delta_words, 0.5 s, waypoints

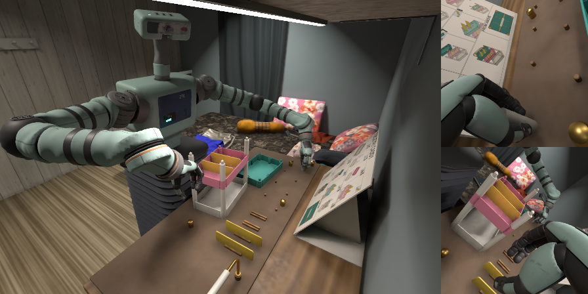R -88 340 442, 5 100 7, 55 -9 83, 30, tips 13 18 104, 18 61 105, 4 61 105. L 383 533 878, 0 100 0, -2 0 100, 11, tips 13 -26 104, 17 -49 105, 4 -51 105. Base. Camera 1374, -1 44 90, 100 2 0

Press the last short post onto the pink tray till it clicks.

R right 0 open 1t500500500i500500500m500500500 L left 3 up 19 near 1 tipaway 0 close 11t500492498i500505498m500502499 B500500500
